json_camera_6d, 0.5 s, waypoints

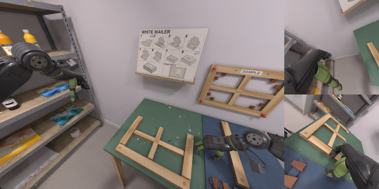R 328 312 489, 0 84 54, -89 -25 38, 48, tips 15 15 125, 24 79 125, 7 78 125, -10 40 66, -21 39 59. L -308 -7 478, 0 84 55, -5 55 -83, 96, tips 15 12 123, 21 -106 124, 4 -106 125, -13 -107 122, -28 -104 102. Base. Camera 590, 0 -84 -54
{"right": {"position": [0.328, 0.312, 0.489], "rotation": [-0.459, 0.480, -0.748, -0.888, -0.252, 0.384], "gripper": 0.048, "thumb": [0.015, 0.015, 0.125], "index": [0.024, 0.079, 0.125], "middle": [0.007, 0.078, 0.125], "ring": [-0.010, 0.040, 0.066], "little": [-0.021, 0.039, 0.059]}, "left": {"position": [-0.308, -0.007, 0.478], "rotation": [0.999, 0.026, -0.041, -0.048, 0.549, -0.835], "gripper": 0.096, "thumb": [0.015, 0.012, 0.123], "index": [0.021, -0.106, 0.124], "middle": [0.004, -0.106, 0.125], "ring": [-0.013, -0.107, 0.122], "little": [-0.028, -0.104, 0.102]}, "base": [0.000, 0.000, 0.000]}

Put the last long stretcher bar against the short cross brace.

{"right": {"position": [0.515, 0.294, 0.525], "rotation": [-0.451, 0.484, -0.750, -0.892, -0.241, 0.381], "gripper": 0.048, "thumb": [0.015, 0.015, 0.125], "index": [0.024, 0.079, 0.125], "middle": [0.007, 0.078, 0.125], "ring": [-0.010, 0.040, 0.066], "little": [-0.021, 0.039, 0.059]}, "left": {"position": [-0.307, -0.007, 0.478], "rotation": [0.999, 0.026, -0.040, -0.048, 0.548, -0.835], "gripper": 0.096, "thumb": [0.015, 0.012, 0.123], "index": [0.021, -0.106, 0.124], "middle": [0.004, -0.106, 0.125], "ring": [-0.013, -0.107, 0.122], "little": [-0.028, -0.104, 0.102]}, "base": [0.000, 0.000, 0.000]}
